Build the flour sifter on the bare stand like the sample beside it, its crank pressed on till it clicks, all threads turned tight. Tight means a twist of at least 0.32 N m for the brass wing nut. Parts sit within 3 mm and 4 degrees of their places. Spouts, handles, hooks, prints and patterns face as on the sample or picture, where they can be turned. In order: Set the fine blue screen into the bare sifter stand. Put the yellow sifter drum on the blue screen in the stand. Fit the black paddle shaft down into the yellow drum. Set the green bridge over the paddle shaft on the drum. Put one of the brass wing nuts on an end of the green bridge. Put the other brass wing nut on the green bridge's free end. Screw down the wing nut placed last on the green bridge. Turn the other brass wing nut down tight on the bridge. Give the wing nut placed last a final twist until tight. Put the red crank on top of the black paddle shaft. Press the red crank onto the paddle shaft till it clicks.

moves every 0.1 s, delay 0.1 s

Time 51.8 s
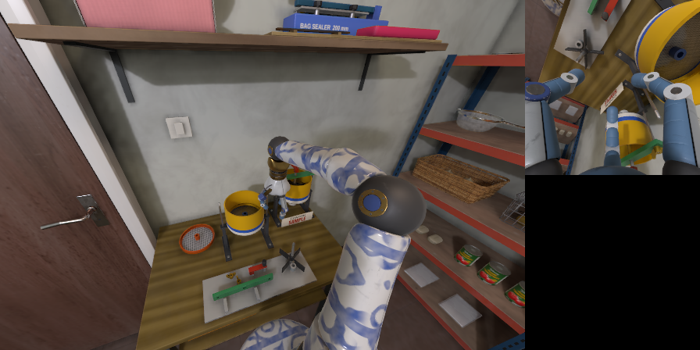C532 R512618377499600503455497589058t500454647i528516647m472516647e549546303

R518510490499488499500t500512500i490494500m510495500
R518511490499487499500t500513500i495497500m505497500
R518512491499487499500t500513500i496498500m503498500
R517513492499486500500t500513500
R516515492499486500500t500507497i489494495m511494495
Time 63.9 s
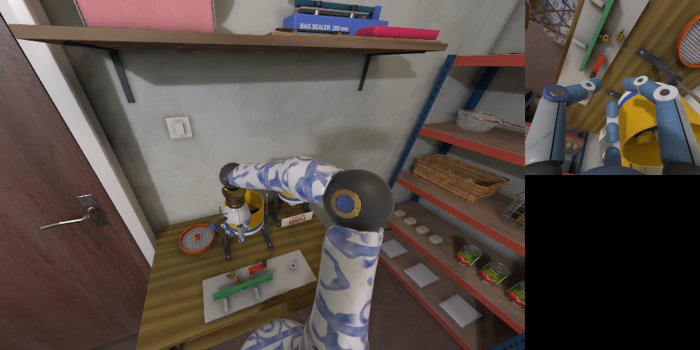C532 R477631354500600500467500594032t500476647i521512647m479512647e534542303

R499548472
R499551478
R499552482499500500500
R499553487
R500551492e490517531
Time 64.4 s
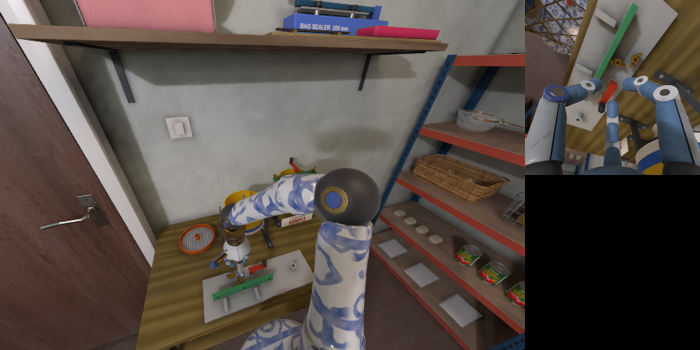C532 R477660341500600500468500595032t500476647i521512647m479512647e531545310

R500542496e491516527
R500530498e492512519
R500515500
hold
hold
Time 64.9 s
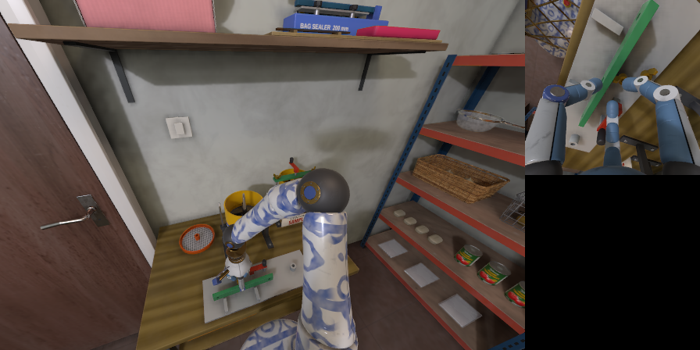C532 R477674340500600500468500595032t500476647i521512647m479512647e528551319

hold
hold
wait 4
R500508499500499500500
R500516498500498500500
R500518499
